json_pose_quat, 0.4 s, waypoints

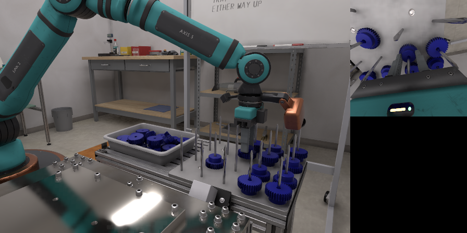R 978 65 42, 0 0 -100, 33 94 0, 35. Camera 960 -615 300, -27 93 -25, 96 28 -1
{"arm": {"position": [0.978, 0.065, 0.042], "rotation": [0.001, 0.170, 0.985, -0.001], "gripper": 0.035}}

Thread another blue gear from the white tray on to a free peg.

{"arm": {"position": [0.978, 0.066, 0.032], "rotation": [0.000, 0.170, 0.986, -0.001], "gripper": 0.050}}
